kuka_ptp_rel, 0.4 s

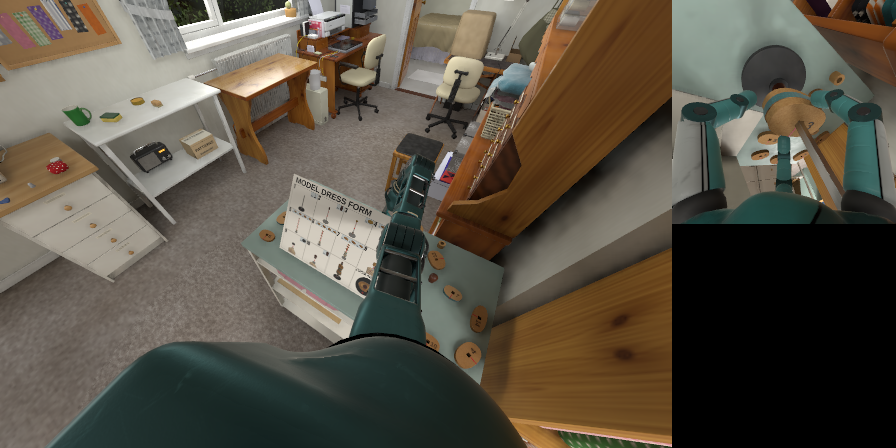R joints -11 58 42 19 -96 101, 643 92 896, 2 -36 -93, 4 -93 36, 72, tips 0 -44 153, 38 22 153, -38 22 152. Torso joints 644. Base. Head 32 52. Camera 94 40 1532, 52 32 -79, 53 -85 0

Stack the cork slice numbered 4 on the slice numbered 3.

PTP_REL {A1 0.00, A2 0.13, A3 1.01, A4 0.05, A5 -1.08, A6 0.37}
GRIP(77.5)
SET_thumb({thumb_x 0.0, thumb_y -1.7, thumb_z -0.2})
SET_index({index_x 2.5, index_y 1.0, index_z -0.1})
SET_middle({middle_x -0.9, middle_y 0.8, middle_z 0.1})
